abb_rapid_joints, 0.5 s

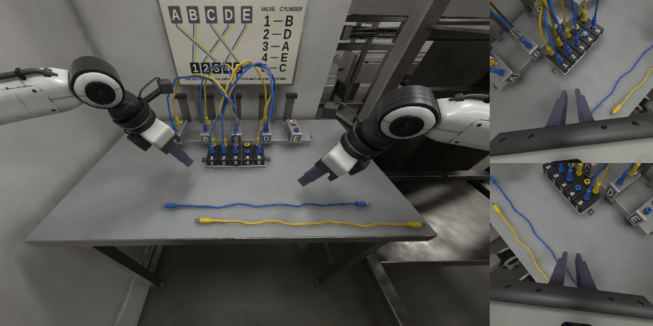R joints 103 59 -97 121 87 -69 21, 464 -176 90, 32 24 -92, 68 -73 4, 21. L joints 106 52 -97 109 91 -71 20, 514 178 118, 33 -21 -92, -62 -78 -4, 21. Torso joints 304. Base. Head 0 43. Camera 153 0 439, 73 0 -68, 0 -100 0
T_ROB_R: MoveAbsJ [102.8,58.5,-97.1,121.1,87.4,-68.5,20.9], vmax, fine, tool0;
T_ROB_R: g_MoveTo 20.5;
T_ROB_L: MoveAbsJ [105.7,52.0,-97.1,109.5,90.8,-70.8,19.7], vmax, fine, tool0;
T_ROB_L: g_MoveTo 20.5;
Set_torso [304.3];
Set_base [0.0,0.0,0.0];
Set_head [0.0,42.9];

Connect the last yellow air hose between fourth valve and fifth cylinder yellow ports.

T_ROB_R: MoveAbsJ [107.4,62.6,-100.7,115.1,97.7,-90.8,-10.5], vmax, fine, tool0;
T_ROB_L: MoveAbsJ [107.4,34.5,-99.2,103.7,102.4,-86.5,7.1], vmax, fine, tool0;
Set_torso [303.1];
Set_base [0.1,0.0,0.0];
